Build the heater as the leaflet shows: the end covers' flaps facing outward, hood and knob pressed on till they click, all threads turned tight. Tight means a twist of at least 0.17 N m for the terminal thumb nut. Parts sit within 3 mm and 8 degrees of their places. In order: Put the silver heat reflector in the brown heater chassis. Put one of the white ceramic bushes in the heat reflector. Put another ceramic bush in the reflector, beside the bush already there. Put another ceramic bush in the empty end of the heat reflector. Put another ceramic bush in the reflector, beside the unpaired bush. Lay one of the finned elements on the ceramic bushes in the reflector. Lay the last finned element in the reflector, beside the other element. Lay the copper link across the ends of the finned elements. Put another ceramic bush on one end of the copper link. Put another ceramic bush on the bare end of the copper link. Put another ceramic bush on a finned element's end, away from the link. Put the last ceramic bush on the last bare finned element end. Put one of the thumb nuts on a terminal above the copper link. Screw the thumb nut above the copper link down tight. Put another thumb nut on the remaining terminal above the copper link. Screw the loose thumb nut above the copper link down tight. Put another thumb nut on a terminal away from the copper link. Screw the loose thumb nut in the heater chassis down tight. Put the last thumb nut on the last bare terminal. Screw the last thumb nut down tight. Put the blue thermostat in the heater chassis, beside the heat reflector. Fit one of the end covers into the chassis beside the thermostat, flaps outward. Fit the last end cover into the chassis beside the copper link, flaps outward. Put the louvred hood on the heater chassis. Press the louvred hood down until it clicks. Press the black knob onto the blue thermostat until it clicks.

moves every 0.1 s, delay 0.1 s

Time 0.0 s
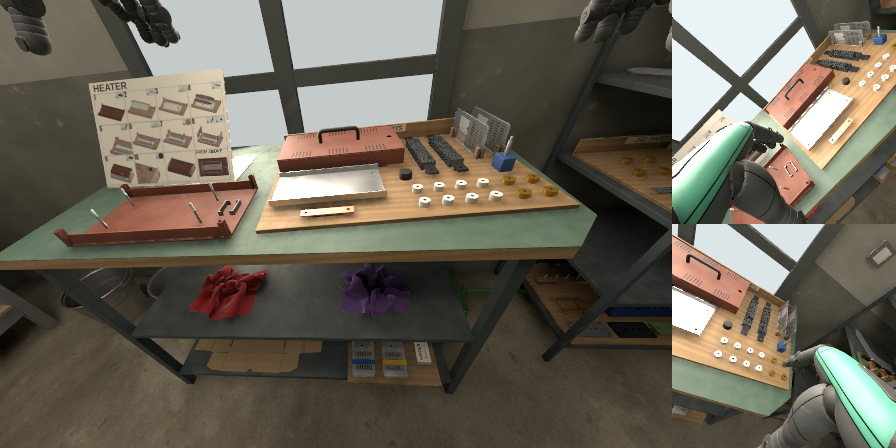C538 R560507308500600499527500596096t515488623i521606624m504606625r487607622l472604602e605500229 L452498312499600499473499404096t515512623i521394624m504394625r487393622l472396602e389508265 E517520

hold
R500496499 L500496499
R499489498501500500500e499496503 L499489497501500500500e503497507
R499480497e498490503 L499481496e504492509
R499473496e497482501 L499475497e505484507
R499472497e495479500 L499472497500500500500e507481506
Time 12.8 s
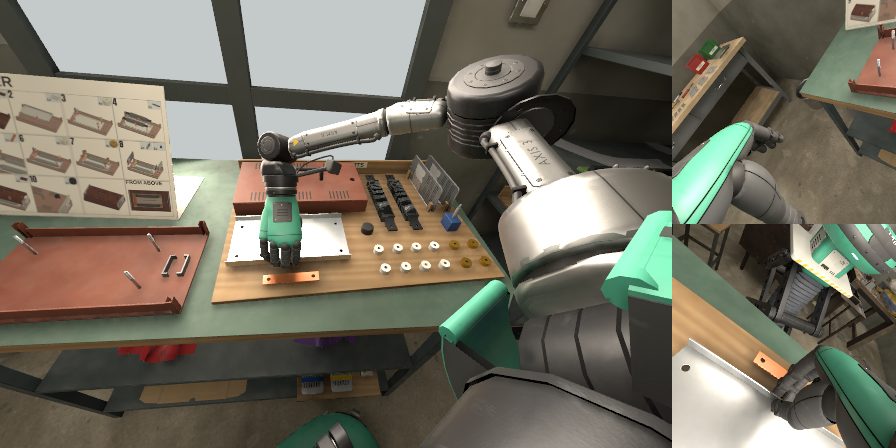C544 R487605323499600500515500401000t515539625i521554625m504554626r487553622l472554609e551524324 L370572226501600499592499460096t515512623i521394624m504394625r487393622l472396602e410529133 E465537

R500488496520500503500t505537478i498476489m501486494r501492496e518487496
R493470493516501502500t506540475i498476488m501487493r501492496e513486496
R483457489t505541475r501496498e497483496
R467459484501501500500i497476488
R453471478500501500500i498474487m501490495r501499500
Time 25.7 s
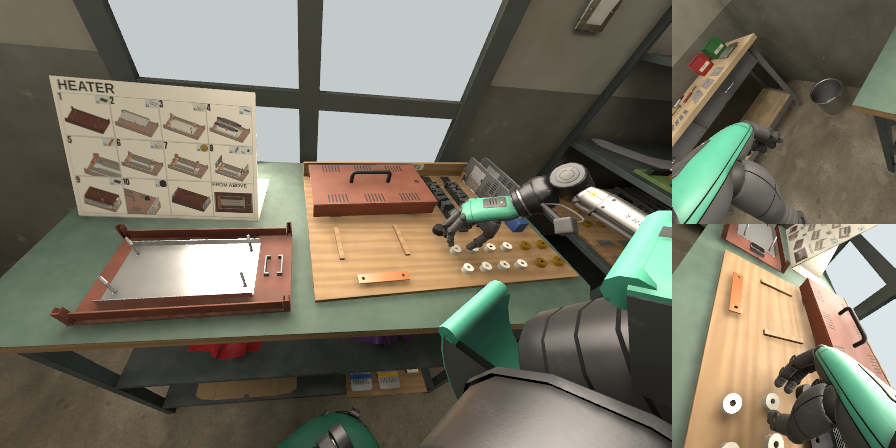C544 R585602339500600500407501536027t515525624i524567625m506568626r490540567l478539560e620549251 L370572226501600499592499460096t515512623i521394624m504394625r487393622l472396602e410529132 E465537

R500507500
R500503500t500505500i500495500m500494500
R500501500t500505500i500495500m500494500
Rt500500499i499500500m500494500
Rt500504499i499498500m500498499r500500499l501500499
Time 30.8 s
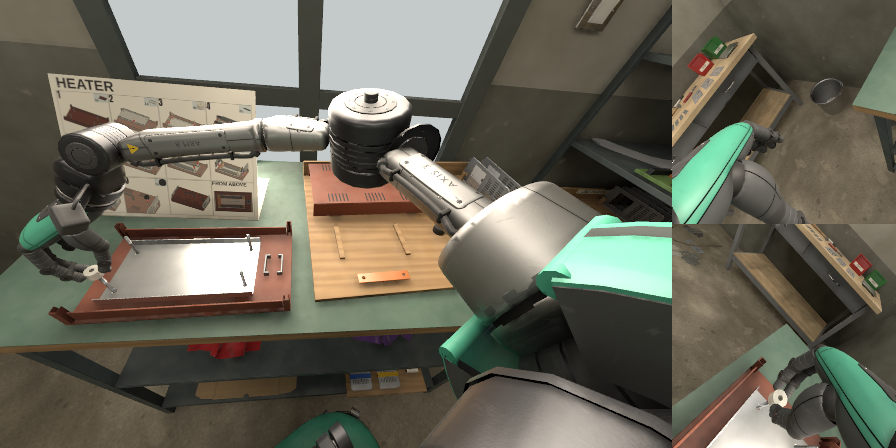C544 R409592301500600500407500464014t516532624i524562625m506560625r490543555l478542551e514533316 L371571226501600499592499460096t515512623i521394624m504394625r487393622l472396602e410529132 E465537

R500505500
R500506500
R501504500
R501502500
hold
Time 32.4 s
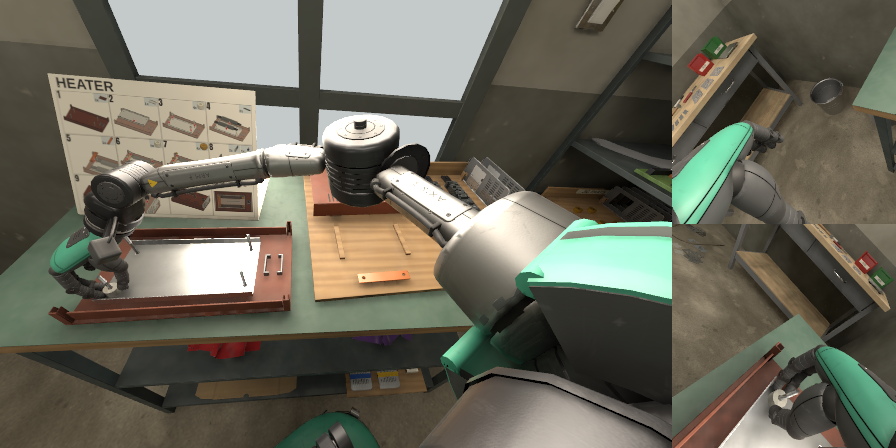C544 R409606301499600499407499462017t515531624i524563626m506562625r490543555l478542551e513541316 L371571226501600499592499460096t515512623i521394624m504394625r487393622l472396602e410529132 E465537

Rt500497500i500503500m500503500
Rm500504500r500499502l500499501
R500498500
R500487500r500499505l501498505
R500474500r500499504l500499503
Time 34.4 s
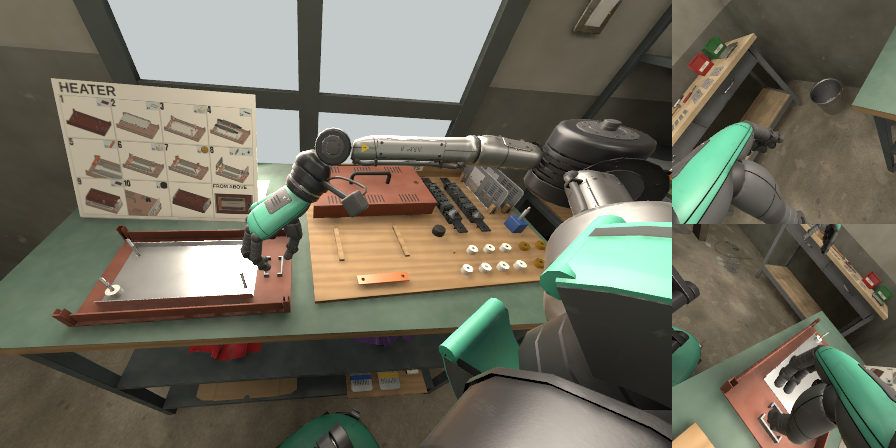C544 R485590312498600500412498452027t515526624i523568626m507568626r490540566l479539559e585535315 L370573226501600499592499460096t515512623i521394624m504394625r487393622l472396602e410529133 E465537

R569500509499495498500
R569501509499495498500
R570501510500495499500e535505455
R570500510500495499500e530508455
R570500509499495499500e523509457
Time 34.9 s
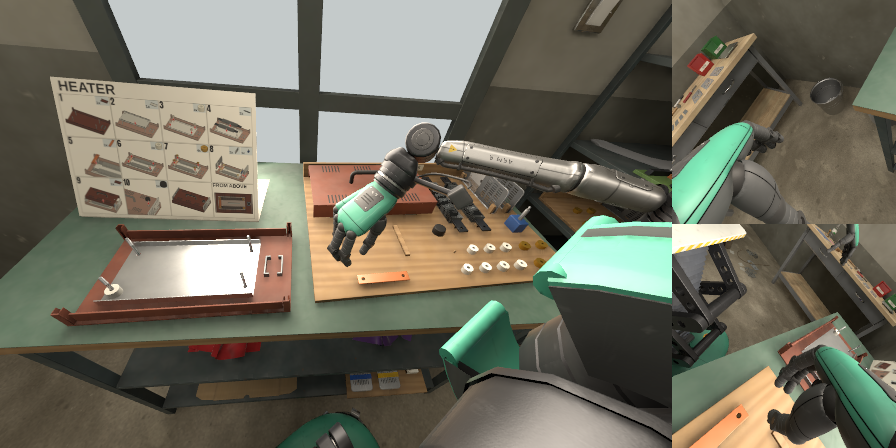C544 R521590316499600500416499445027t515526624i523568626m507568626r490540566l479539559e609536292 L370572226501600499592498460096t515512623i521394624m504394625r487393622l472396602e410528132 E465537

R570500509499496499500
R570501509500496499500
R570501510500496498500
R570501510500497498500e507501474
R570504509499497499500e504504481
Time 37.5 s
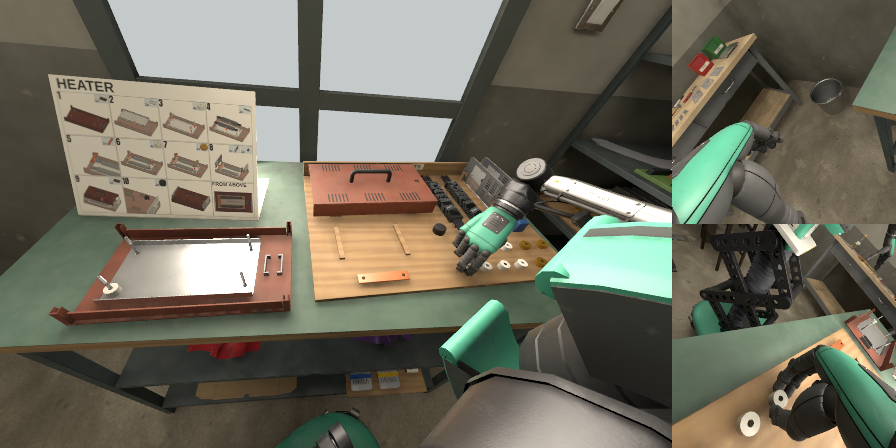C544 R587606325500600500422500437014t515531624i524560625m506561625r490540563l479539557e620538266 L371572226501600499592499460096t515512623i521394624m504394625r487393622l472396602e410529132 E465537

R500489500l501501498
R500488500r500500497l500500498
R498488500r500500497l500500498
R484477500
R468465499r499501497l500501498
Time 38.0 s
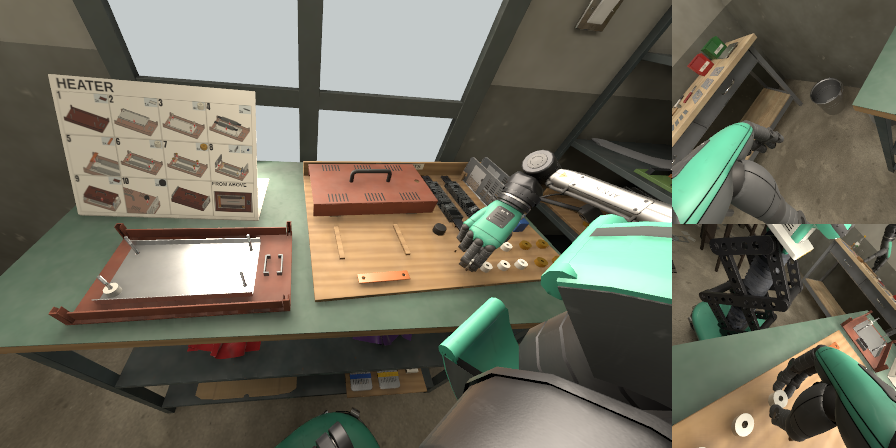C544 R587602325500600500422500437014t515531624i524560625m506561625r491540560l479540554e620539265 L371572226501600499592499460096t515512623i521394624m504394625r487393622l472396602e410529132 E465537

R450466499500501499500e498501510
R438477499500502500500e496501518
R431487500500503500500t500510498r500501499l500501499e494500525
R430494500499503501500e491498531
R429497500500503501500e487497536
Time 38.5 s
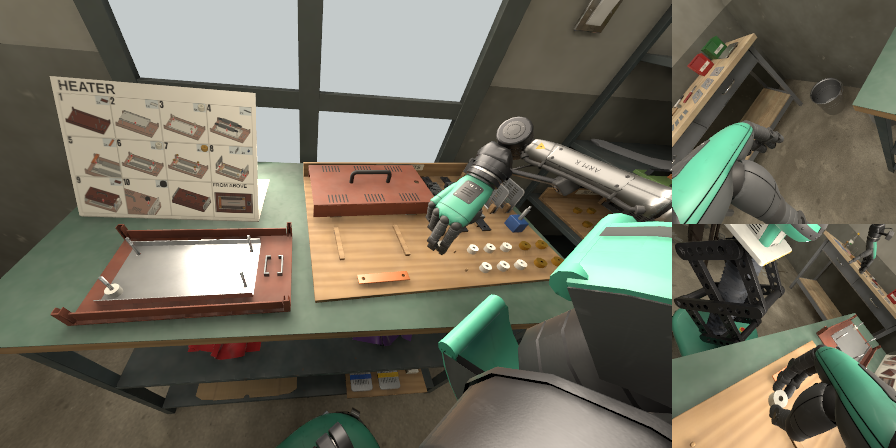C544 R560589325501600500421501439014t515531624i524560625m506561625r490541557l478541552e618539272 L370572226501600499592499460096t515512623i521394624m504394625r487393622l472396602e410529132 E465537

R429499499500504501500r500502499e483496539
R428499499500504501500e479496541
R429500500500505501500
R429500500501505501500
R429500500501505501500
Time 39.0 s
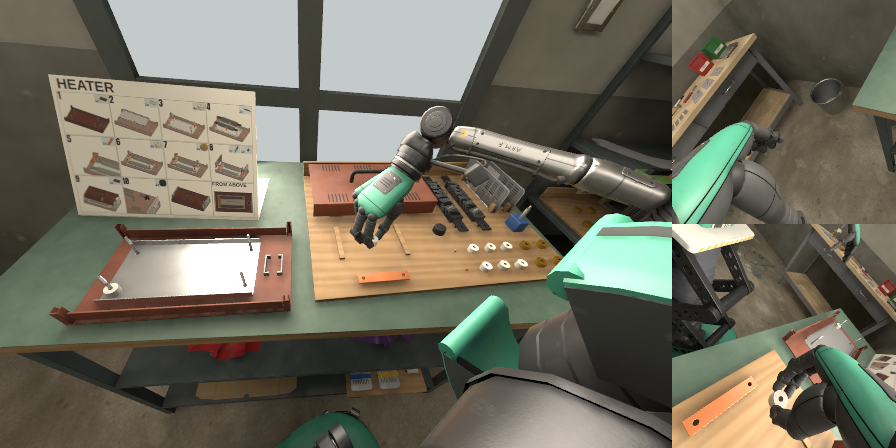C544 R523588324502600499417501445014t515531624i524560625m506561625r490543556l478542551e608536293 L371572226501600498592499460096t515512623i521394624m504394625r487393622l472396602e410529132 E465537

R428500499500505501500
R428501500500505501500e452493540
R428500500501505502500e449492535
R429500500501505502500e446492530
R429501500501505501500
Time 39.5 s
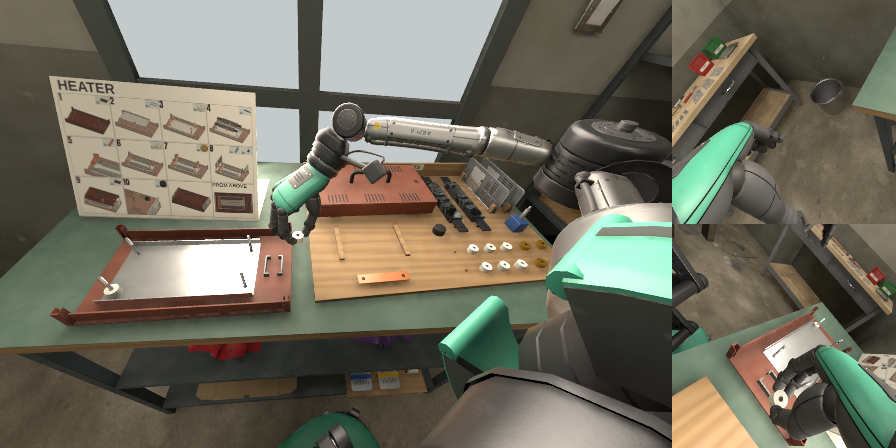C544 R486588324502600499412501452014t515531624i524560625m506561625r490543556l478542551e585534315 L370572226501600499592499460096t515512623i521394624m504394625r487393622l472396602e410529132 E465537

R429500501501505501500
R429500500501504501500
R428500500501504501500
R428500500501504501500
R428500500501504501500
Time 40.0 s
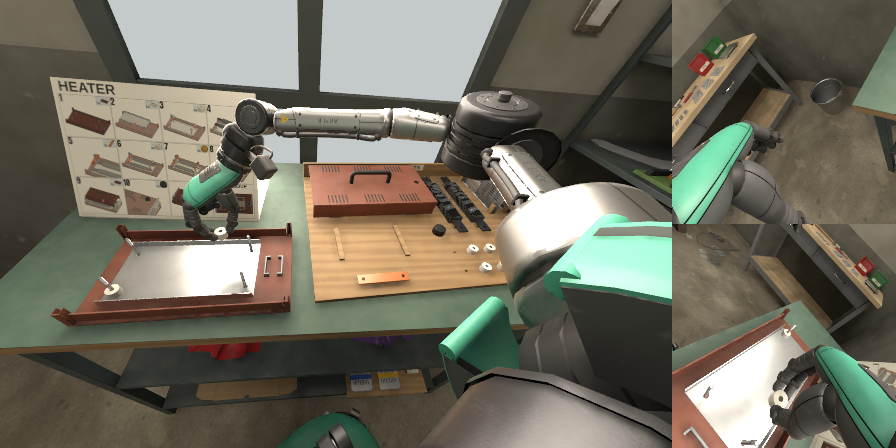C544 R449588324502600499409501458014t515531624i524560625m506561625r490543556l478542551e552532325 L370572226501600498592499460096t515512623i521394624m504394625r487393622l472396602e410529132 E465537

R429501500t502510497
R430502500502502501500
R438506501
R450511501501501501500
R471512501
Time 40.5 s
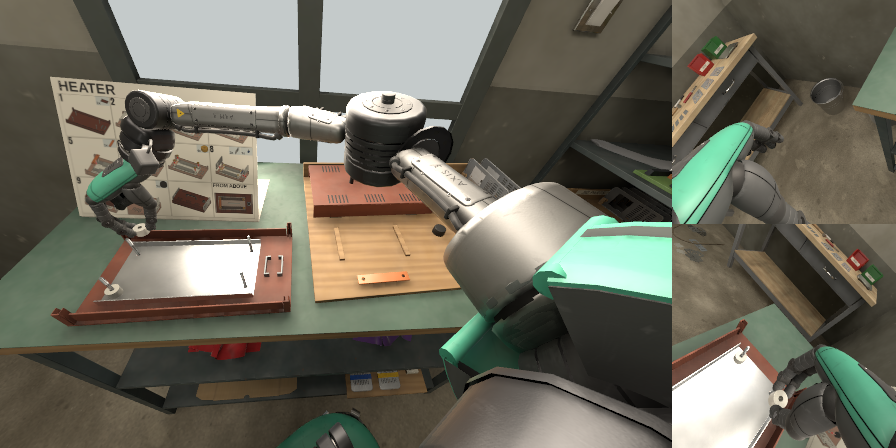C544 R413589323502600499407501462014t515532624i524560625m506561625r490543556l478542551e515535318 L370572226501600498592499460096t515512623i521394624m504394625r487393622l472396602e410529132 E465537

R489509501
hold
hold
R501501501
hold
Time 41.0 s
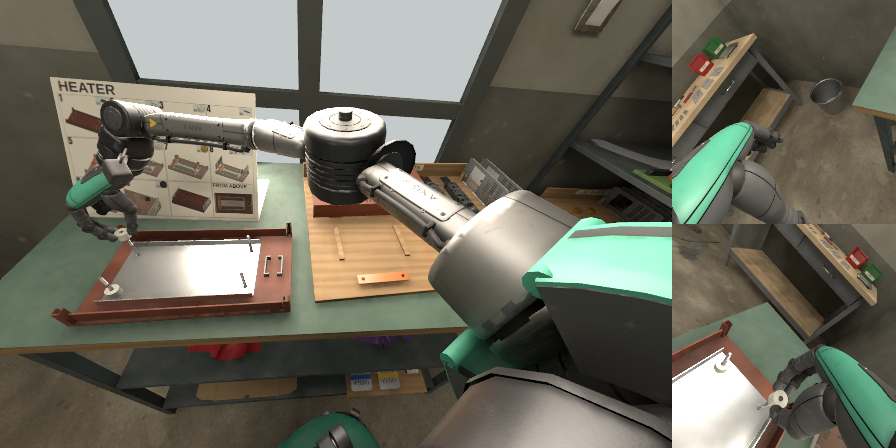C544 R406593323501600499407501463014t515532624i524560625m506561625r490543556l478542551e506538312 L370572226501600499592499460096t515512623i521394624m504394625r487393622l472396602e410529132 E465537

hold
R499500500
R499501500
R499503500
R500505500
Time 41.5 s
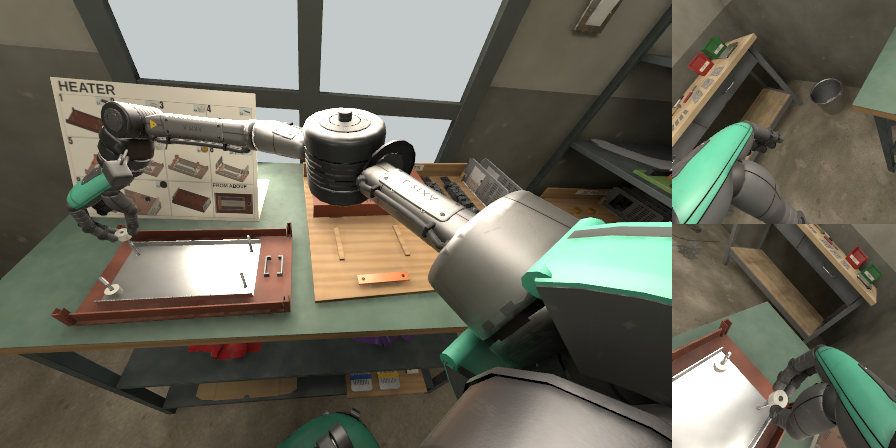C544 R405593323501600499407501463014t515532624i524560625m506561625r490543556l478542551e506538312 L370572226501600499592499460096t515512623i521394624m504394625r487393622l472396602e410529132 E465537

R500506500
R500506500
R500506500
hold
hold
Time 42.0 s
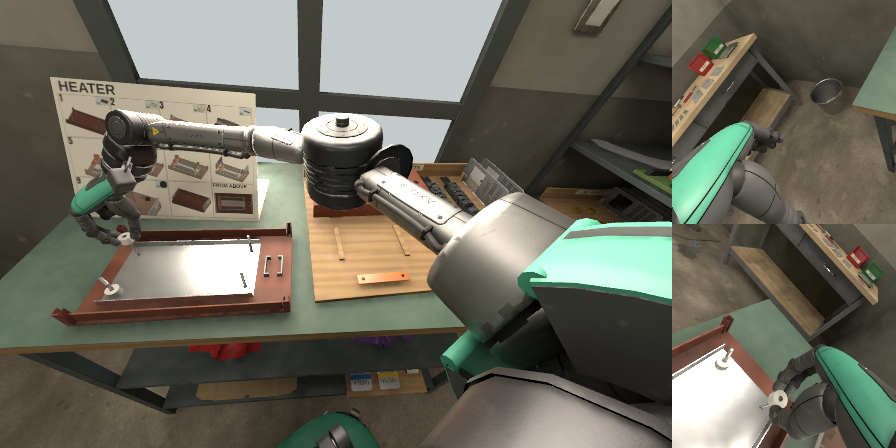C544 R405596323501600499407501463014t515531624i524560625m506561625r490543556l478542551e506539312 L370572226501600499592499460096t515512623i521394624m504394625r487393622l472396602e410529132 E465537

hold
R500509500
R500518500
R500524500500501501500m500496499
R500522500t501508498i499496499m500497499
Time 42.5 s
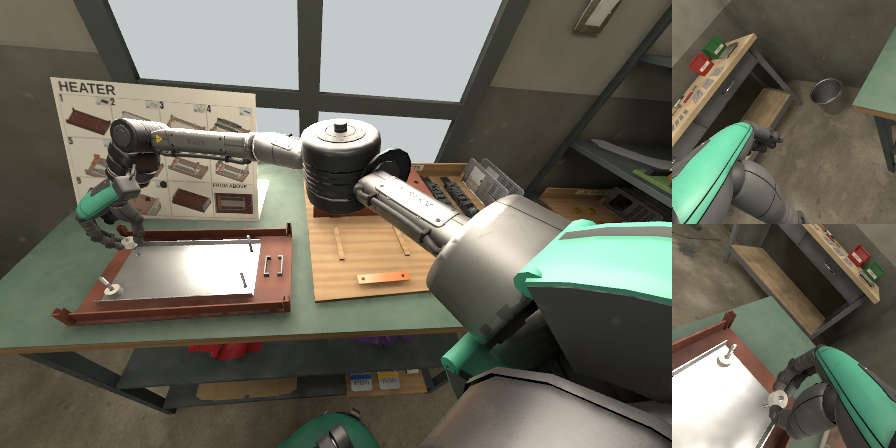C544 R405599323501600500407501463014t515531624i524560625m506560625r490543556l478542551e506541312 L370572226501600499592499460096t515512623i521394624m504394625r487393622l472396602e410529132 E465537

R500515500t500503500i500499500m500499500
R500507500t500499500i500501500m500501500
R500502499t500499500i500501500
Rt500498500i500502500m500502500
Rt500498500i500503500m500503500
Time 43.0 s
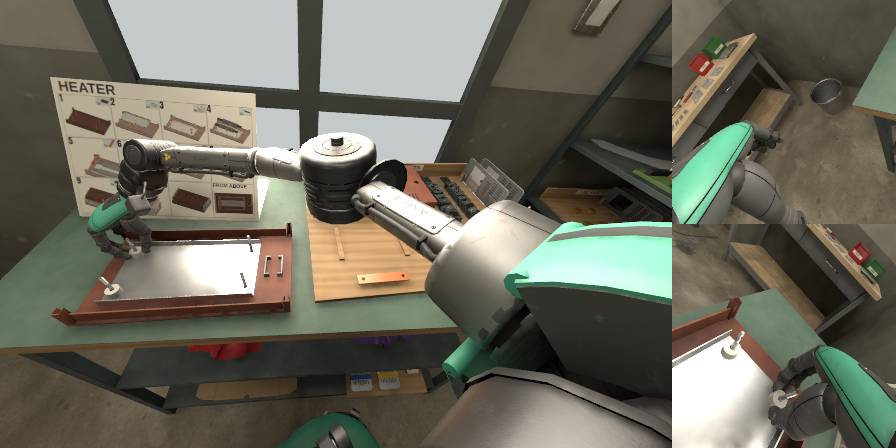C544 R405607323500600500407500463017t516530624i524561625m506561625r490543556l478542551e506545311 L370572226501600499592499460096t515512623i521394624m504394625r487393622l472396602e410529132 E465537

Rt500497500i500503500m500504500
Rt500498500i500503500r500499501l500499501
R500497500t500499500i500503500m500502500r500500503l500499503
R500485500i500502500m500501500r500500504l500499504
R500471500m500501500r500499503l500499502
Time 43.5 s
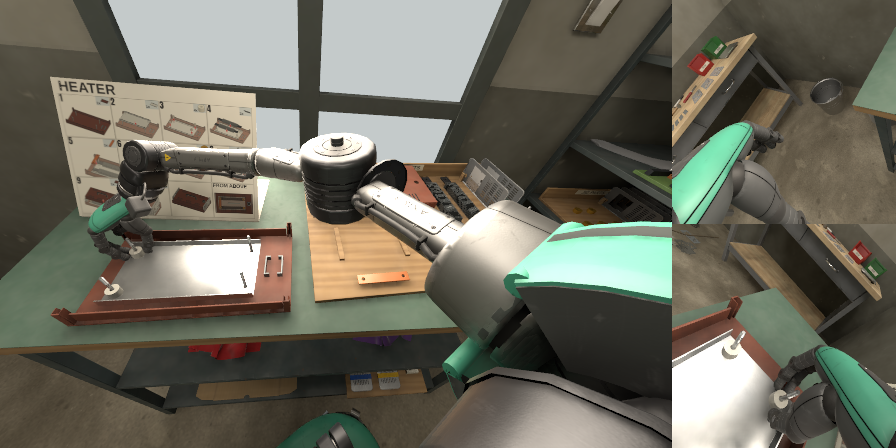C544 R405607323500600500407500463023t515527624i524565625m506566625r490543557l478541552e506545311 L370572226501600499592499460096t515512623i521394624m504394625r487393622l472396602e410529132 E465537

R500464500r500496504l501498503
R504465501t500499500i500501500m500502500r500497504l501499503
R523473502l501499503
R544481504500501500500i500501500r500500502
R560491506500503500500i500501500r500500502l500500502
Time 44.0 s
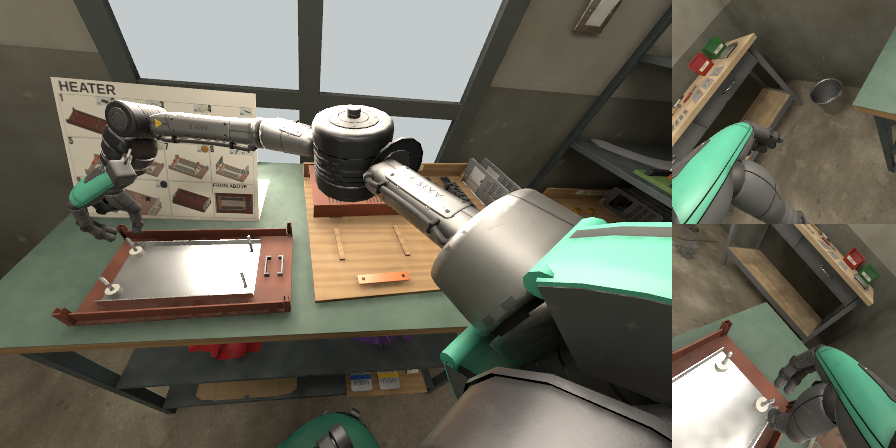C544 R409592324500600500407500463026t515526624i524567625m506568625r490540563l479539557e512536316 L370573226501600499592499460096t515512623i521394624m504394625r487393622l472396602e411529133 E465537

R567497506500504500500r500500502e571486521
R570500506499505499500e570490514
R569500506499506499500e570494506
R569500506499506499500e568498499
R569500506499507499500e568499492
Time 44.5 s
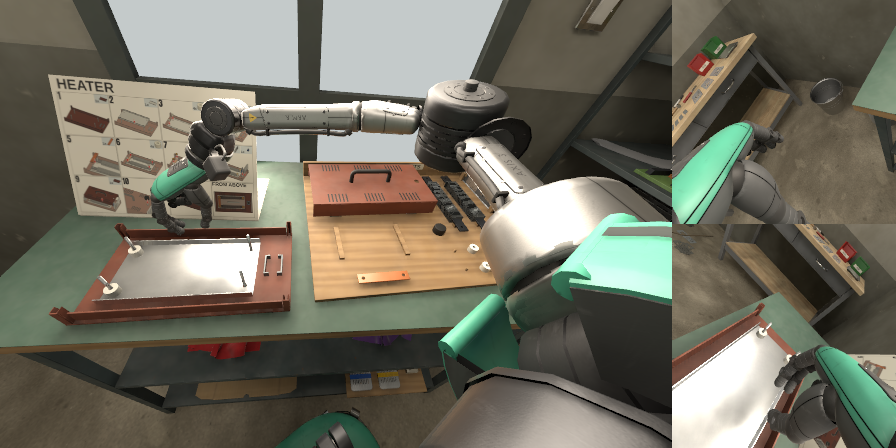C544 R442589327499600500404500471027t515526624i524568625m506568625r490540565l478539559e548530325 L370572226501600499592498460096t515512623i521394624m504394625r487393622l472396602e410529132 E465537

R570501506499508499500e569502485
R570501506499510499500e568504478
R570501506500510499500e566505471
R569501505499510499500
R569500506499510499500
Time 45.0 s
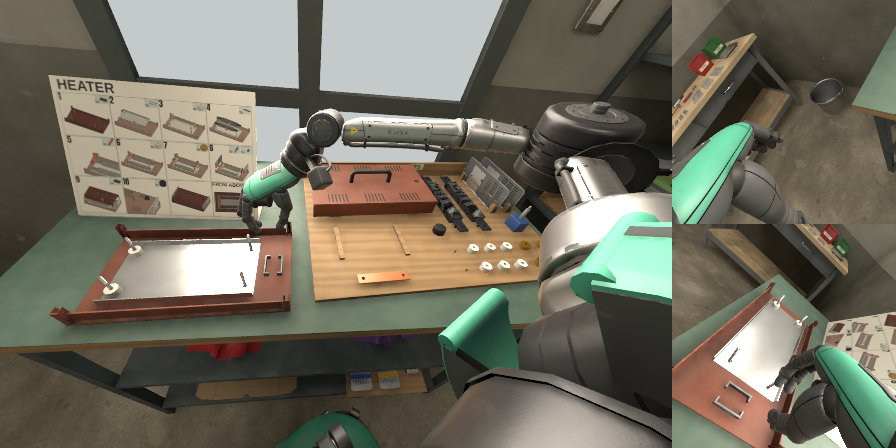C544 R478588330499600500401499487027t515526624i524568625m506568625r490540565l479539559e583531316 L370572226501600499592499460096t515512623i521394624m504394625r487393622l472396602e410529132 E465537

R569500506499511499500
R570500506500511498500
R570501506500511498500
R570501506500511499500
R569501506499510499500e527513446
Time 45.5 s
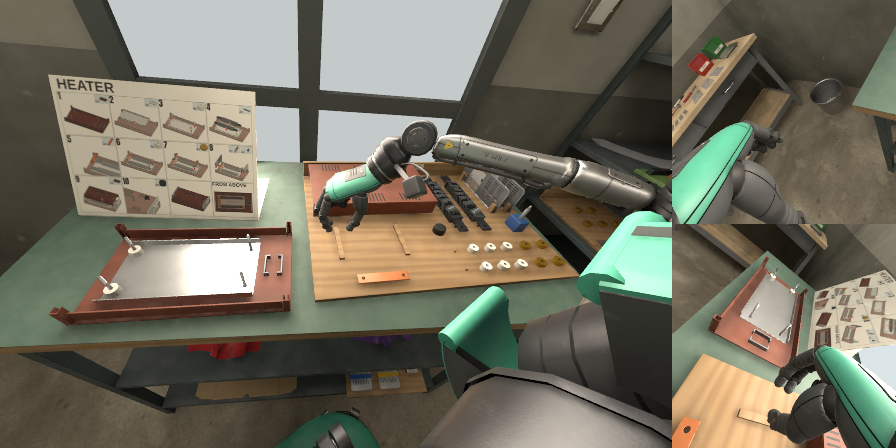C544 R514588333500600501400500506027t515526624i524568625m506568625r490540565l479539559e610538290 L370572226501600499592499460096t515512623i521394624m504394625r487393622l472396602e410529132 E465537

R569500507499510499500e519514448
R570500507499510499500e513512452
R570501506499509499500e509509456
R570501506500508499500e505506463
R570501507500507499500e503505469
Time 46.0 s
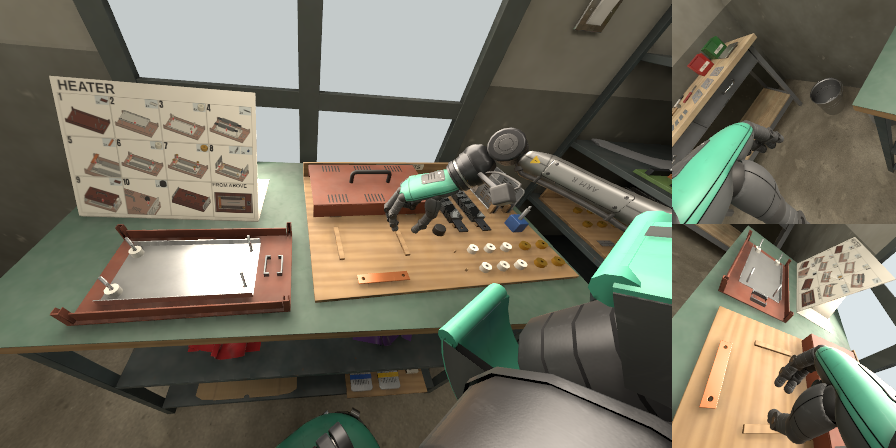C544 R550588336500600500403500524027t515526624i524568625m506568625r490540565l479539559e620544264 L370572226501600499592499460096t515512623i521394624m504394625r487393622l472396602e410529132 E465537

R570501507500507499500e501505476
R570505506500505499500e500505483
R568510506499504499500e500503490
R557520505499503499500e500504497
R542528504
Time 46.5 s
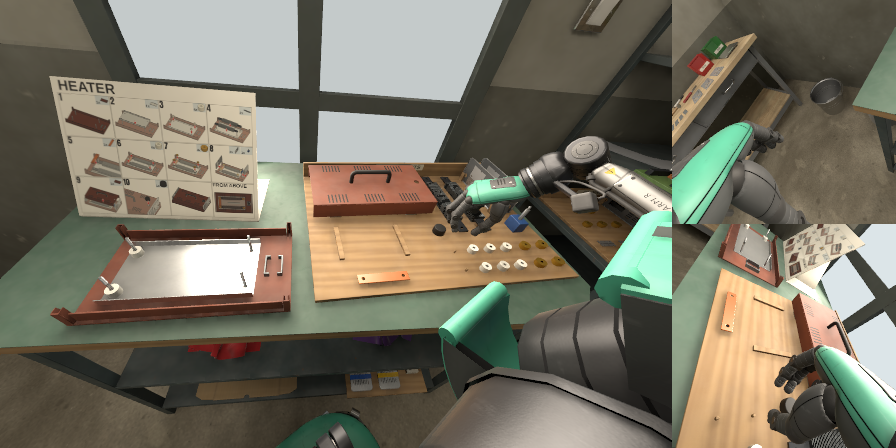C544 R585591340500600500406500534027t515526624i524568625m506568625r490540565l479539559e620548252 L370572226501600499592499460096t515512623i521394624m504394625r487393622l472396602e410529132 E465537

R523521502
R508507501
R501500500
hold
R500501500
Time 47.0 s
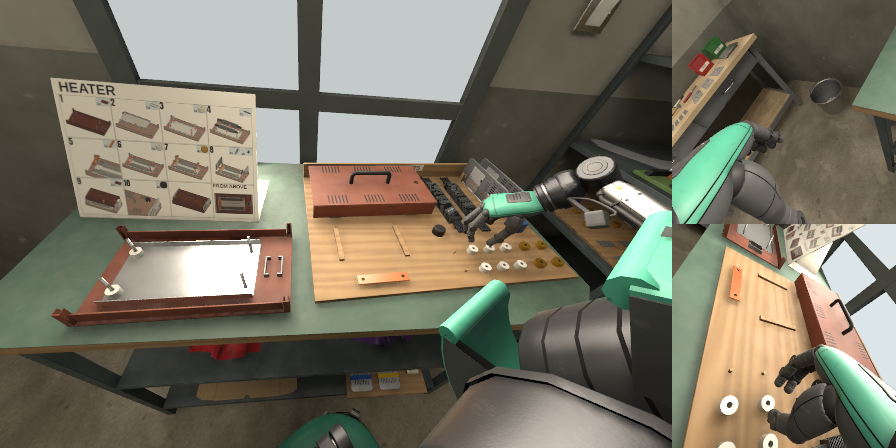C544 R596599341500600500407500536027t515526624i524568625m506568625r490540565l479539559e620549252 L370573226501600499592499460096t515512623i521394624m504394625r487393622l472396602e410529132 E465537

R500507500
R500513500500501499500
R501517500
R500517500t500503500i500497500m500497500
R500512500t500505500i500495500m500495500e499505500
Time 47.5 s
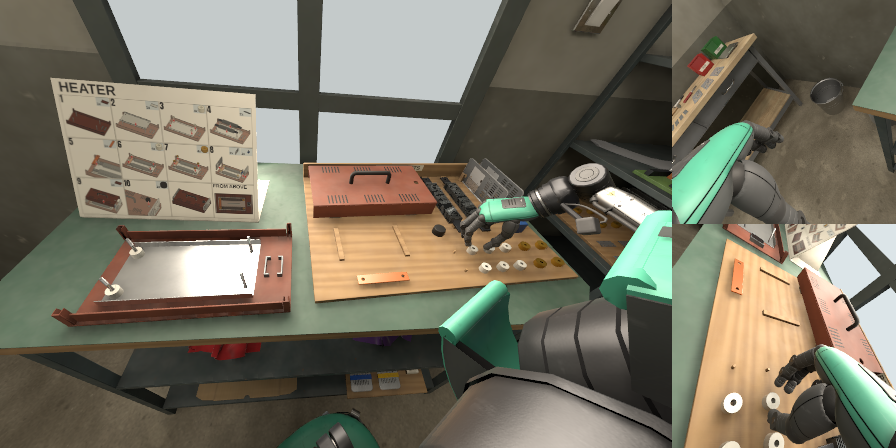C544 R597603341502600500407502536027t515526624i524568625m506568625r490540565l479539559e620549252 L370573226501600499592499460096t515512623i521394624m504394625r487393622l472396602e410529132 E465537

R500507500
R500503500t500504500i500495500m500495500
R500501500t500504500i500495500m500495500
Rt500499500i500497500m500495500
Rt500501500m500499500
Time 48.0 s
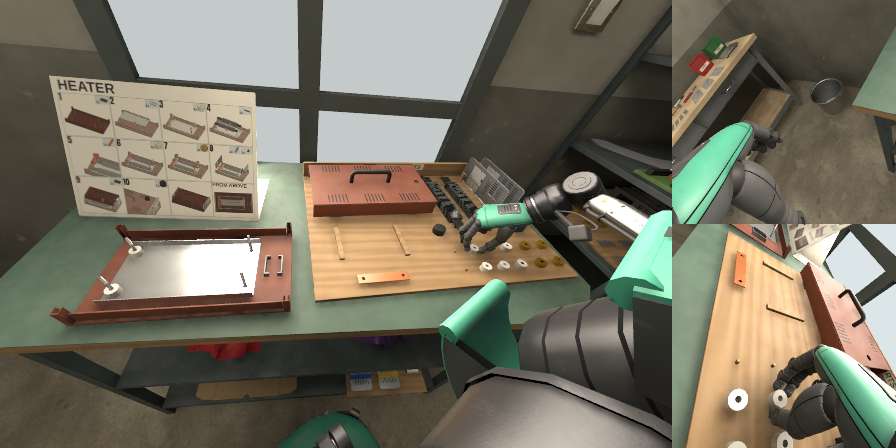C544 R597606341501600500407501536016t515531625i524562626m506562625r490540565l479539559e620550252 L370572226501600499592499460096t515512623i521394624m504394625r487393622l472396602e410529132 E465537

Rt500506498i499497499m500499499
Rt501511497i499495498m500497498r500501498l501501498
Rt501513496i499494498m500495497r500500497
R500495500m500495498l501501497
R500489500t501511497r500500497
R500488500i498493498r500500497l500500498
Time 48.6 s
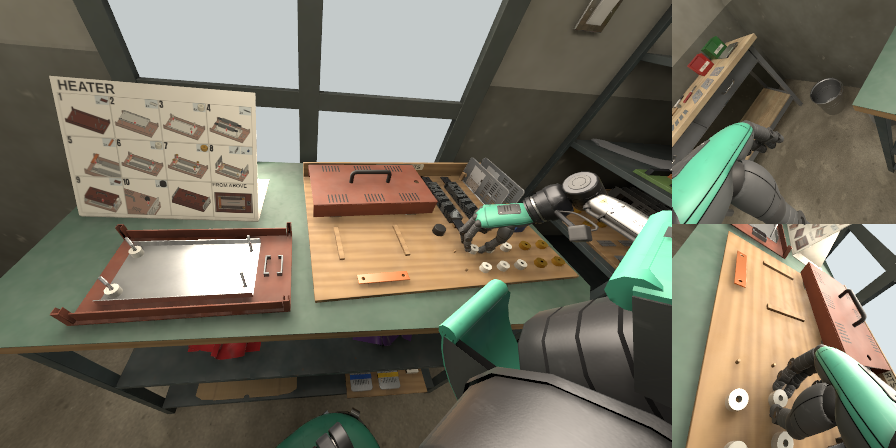C544 R597606341501600500407501536013t515532624i524561625m506561625r490540563l479540557e620549252 L370572226501600499592499460096t515512623i521394624m504394625r487393622l472396602e410529132 E465537

R498488499l500500498
R485476497500499501500r500500497l500500498e501499496
R469464493500498501500e501497495 Le500499501
R452466488500495500500r500501497l500501498e501494496
R440478484500493500500e501494500
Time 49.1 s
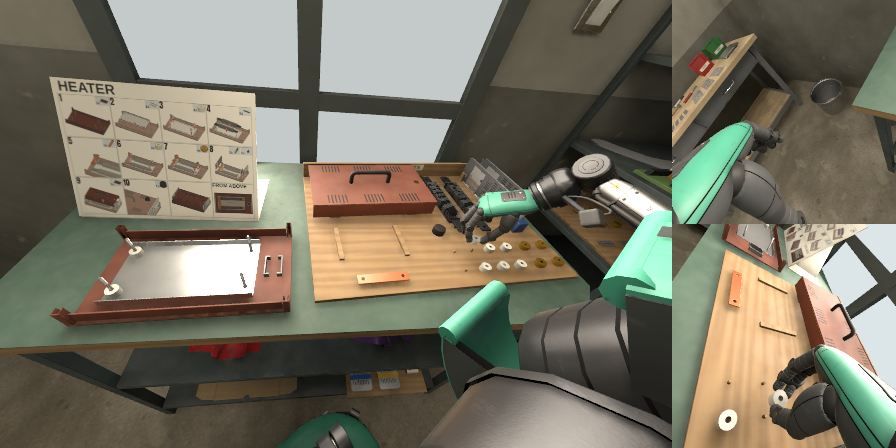C544 R590595339501600500406501535014t515532624i524561626m506560625r490540559l479540554e620548251 L370572226501600499592499460096t515512623i521394624m504394625r487393622l472396602e410529132 E465537

R434487484500491500500e500498508
R433493484500489500500r499501499l500501498e500499515
R432497484499487501500e499497525
R431498484499486501500e499493531
R431500483500485501500r500501499e496493538
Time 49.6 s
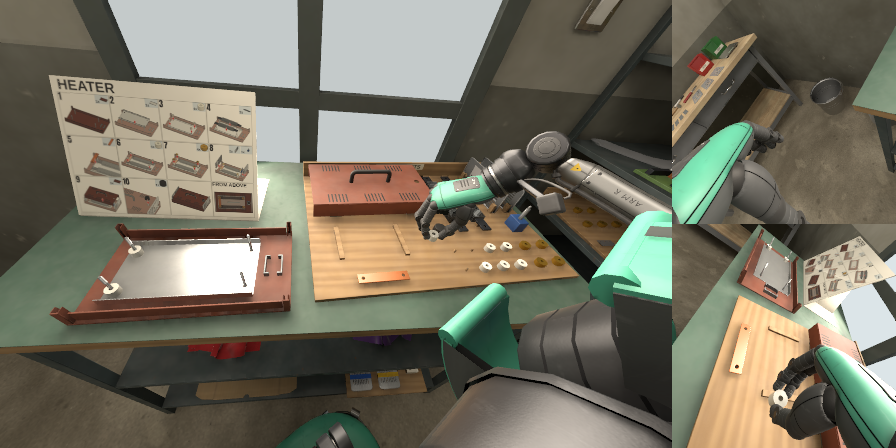C544 R557588331502600500402502518014t515532624i524561626m506560625r490541557l478542551e620545256 L370572226501600499592499460096t515512623i521394624m504394625r487393622l472396602e410528132 E465537

R432500483500484501500e493492545
R432500483500484501500e487490552
R431500483500484501500e480487557
R431501483500485501500e472486561
R432500484500486501500
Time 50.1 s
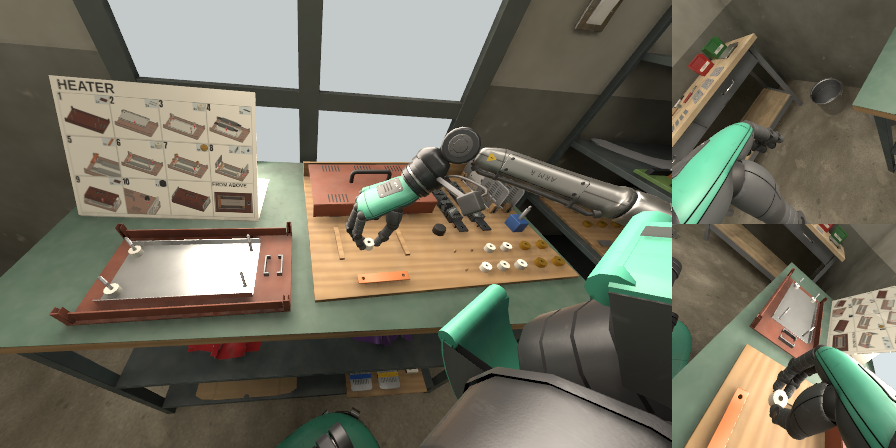C544 R525588322501600500400501493014t515532624i524561626m506560625r490542556l478542551e615540281 L370572226501600499592499460096t515512623i521394624m504394625r487393622l472396602e410528132 E465537

R432500483500487501500
R431499483500488501500
R431500484500490501500e441484550
R432501484501493501500e437485542
R440505486501495501500e442489531
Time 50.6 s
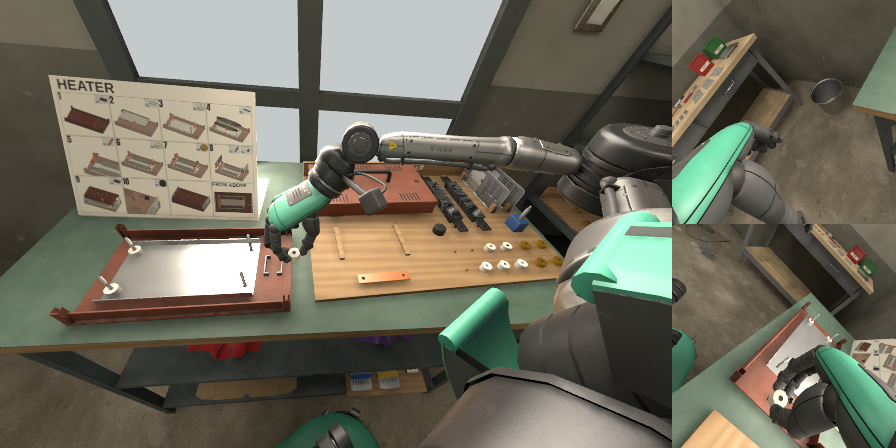C544 R486588312502600499405501468014t515532624i524561626m506560625r490542556l478542551e590532312 L370572226501600498592499460096t515512623i521394624m504394625r487393622l472396602e410528132 E465537

R451510488e451495521
R471510494
R490510498
hold
hold
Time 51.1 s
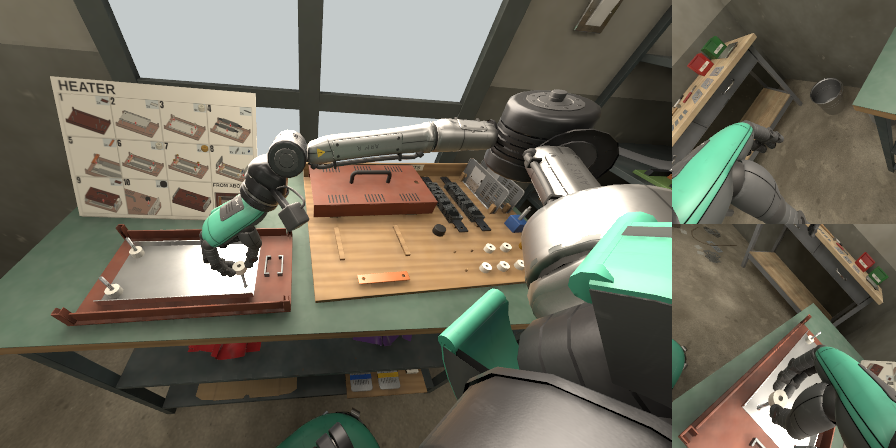C544 R466592307502600500407502463014t515532624i524561626m506560625r490542556l478542551e570530322 L370572226501600499592499460096t515512623i521394624m504394625r487393622l472396602e411528132 E465537

hold
hold
R499500501
R499501501
R499502501
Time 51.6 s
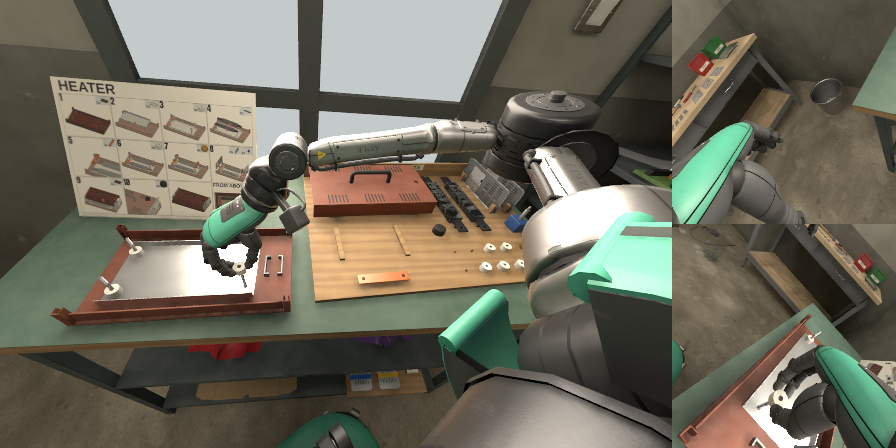C544 R466593307501600500407501464014t515532624i524561626m506560625r490542556l478542551e570530322 L370572226501600499592499460096t515512623i521394624m504394625r487393622l472396602e410528132 E465537

R500504500
R500505500
R500506499
R500505500
R500503500
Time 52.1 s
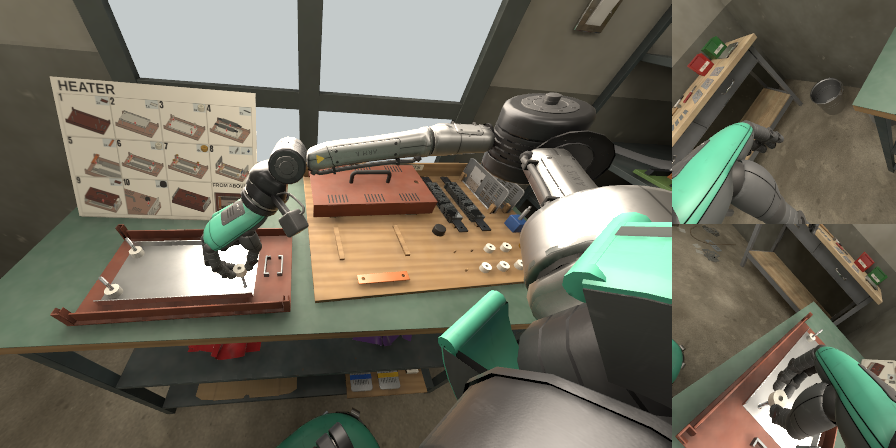C544 R465595308501600500407501464014t515532624i524561626m506560625r490542556l478542551e569531322 L370572226501600499592499460096t515512623i521394624m504394625r487393622l472396602e410528132 E465537

hold
hold
R500501500
R500509500500499501500
R501519500
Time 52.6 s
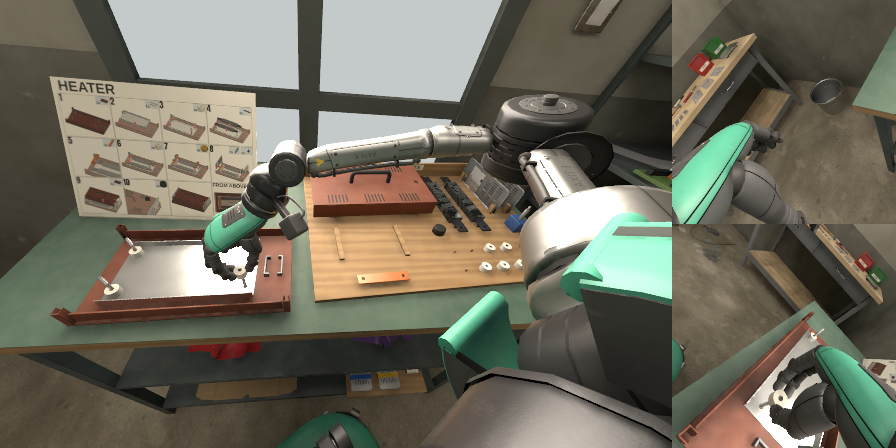C544 R465596307501600500407501464014t515532624i524561625m506560625r490542556l478542551e569531322 L370572226501600499592499460096t515512623i521394624m504394625r487393622l472396602e410528132 E465537

R501524500499500501500
R501522500t501508498i500495499m500497499r500501500
R500515500t500503500i500498500m500499500
R500507500t500499500i500501500m500501500r500499500
R500502500t500499500m500501500r500499500
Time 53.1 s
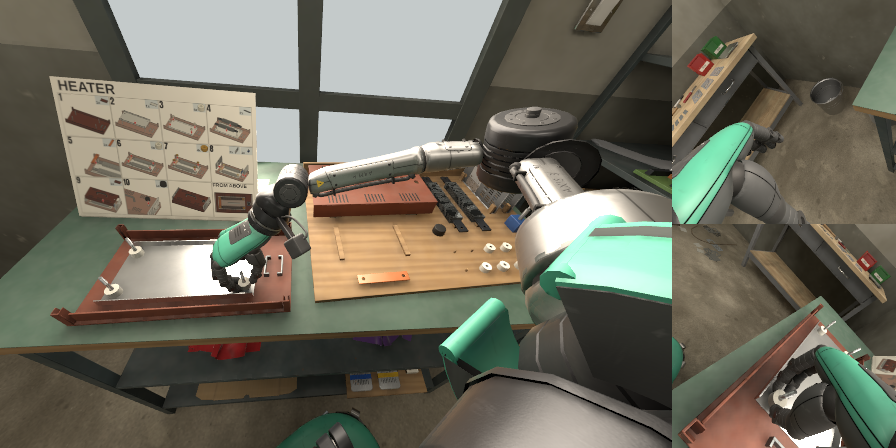C544 R466606307500600499407499463014t515532624i524561626m506561625r490543556l478542551e568535322 L370572226501600499592499460096t515512623i521394624m504394625r487393622l472396602e410528132 E465537

Rt500498500i499502500m500502500
Rt500498500i500503500m500503500
Rt500497500i500504500m500504500
Rm500504500r500500501l500500501
Rr500500503l500498504
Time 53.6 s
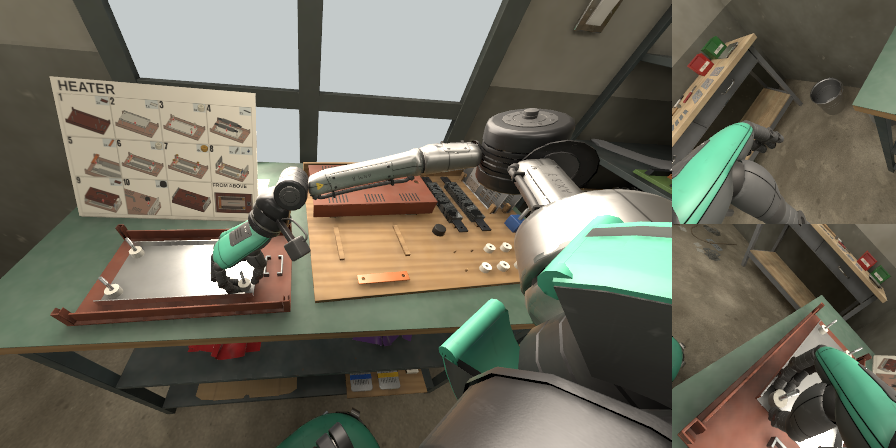C544 R466607307500600499407499463022t515528624i524566626m506565625r490542556l478542551e568535322 L370572226501600499592499460096t515512623i521394624m504394625r487393622l472396602e410528132 E465537

R500497500r500499503l500499503
R500487500r500499507l501498505
R500475500r500499505l500500503
R500468500l500500503
R504468500t500499500i500501500m500501500r500500502l500500502
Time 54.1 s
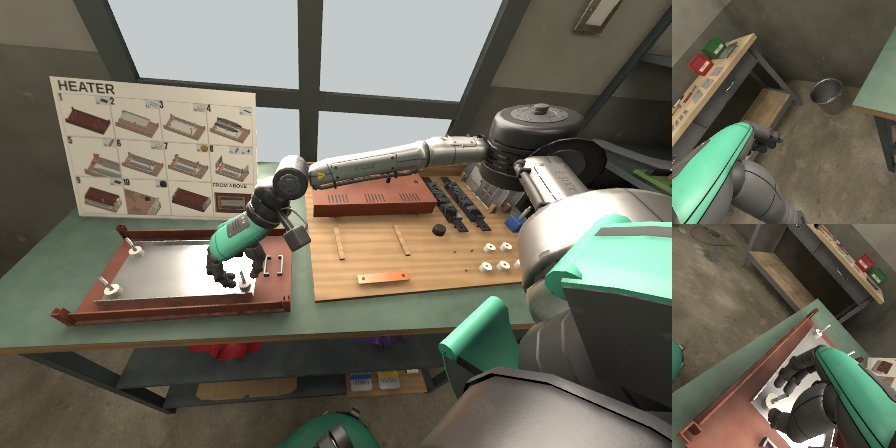C544 R466601307499600499407499463024t515527624i524567626m506567625r490540563l478540556e569534322 L370572226501600499592499460096t515512623i521394624m504394625r487393622l472396602e410528132 E465537

R522475503r500500502
R543483506r500500502
R559491509t500499500l500500501
R567496509
R569500509499499499500
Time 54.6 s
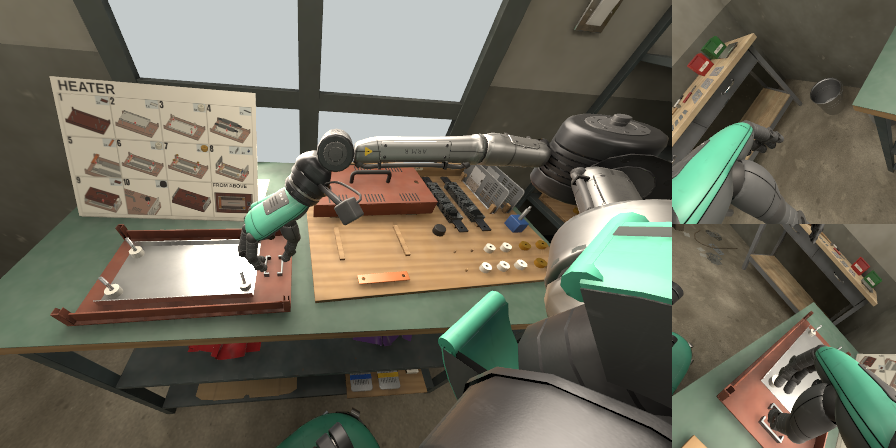C544 R484590310499600500407499463026t515526624i524568626m506568625r490540566l478540558e586533314 L370572226501600499592499460096t515512623i521394624m504394625r487393622l472396602e410528132 E465537

R568501510
R568501510l501499501e543511448
R569501510e536512448
R569501509499499499500e530513448
R569500510500498499500e521512452
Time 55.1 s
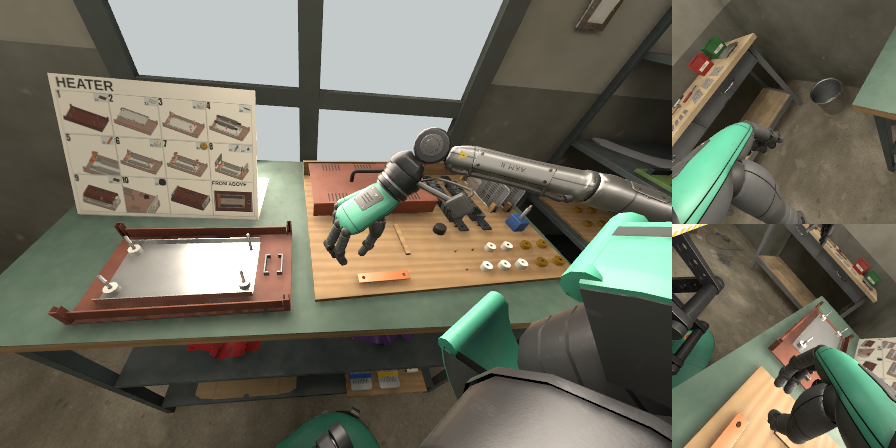C544 R520589315499600499407499463027t515526624i524568626m506568625r490540566l479539560e612538288 L371571225501600499592499460096t515512623i521394624m504394625r487393622l472396602e411528132 E465537

R569500510e515510455
R569501510e511507460
R569501510499499498500e507505468
R568500510e504504475
R569500510e503502479
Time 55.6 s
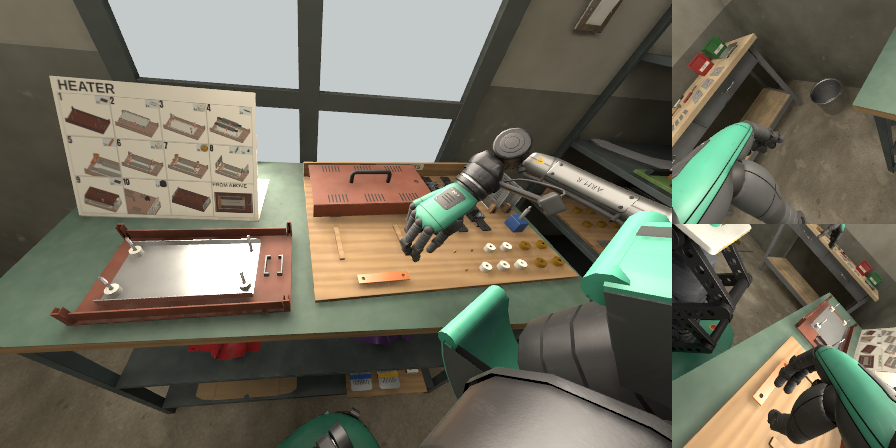C544 R555590321499600500408499461027t515526624i524568626m506568625r490540566l479539560e620543265 L370572226501600499592499460096t515512623i521394624m504394625r487393622l472396602e410528132 E465537

R569501510e502500485
R569504510500499499500e501498492
R567508510e500500499
R556518508e500500502
R542524507e500500505 Le500501500
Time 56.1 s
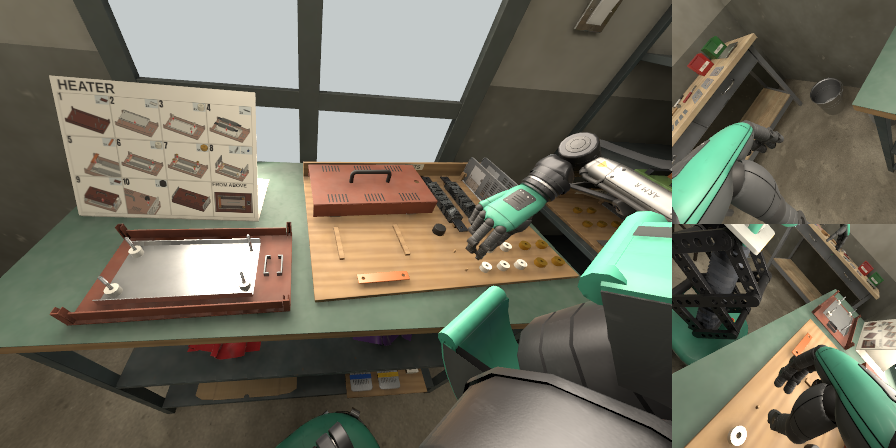C544 R590592326499600500408499460027t515526624i524568626m506568625r490540566l479539560e620544258 L370572226501600499592499460096t515512623i521394624m504394625r487393622l472396602e410528132 E465537

R524519504e500498505
Re500500503
R501500501 Le500501500
hold
R501500500500500499500
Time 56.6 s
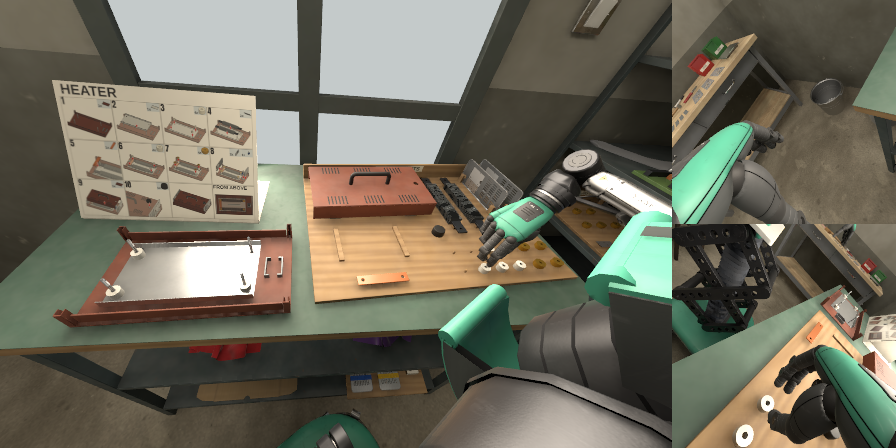C544 R598599327500600499408500460027t515526624i524568626m506568625r490540566l479539560e620545259 L370573226501600499592499460096t515512623i521394624m504394625r487393622l472396602e410528133 E465537

R500500500
R500507499
R500513499500500499500
R500516500
R500517501t500503500i500495500m500497500
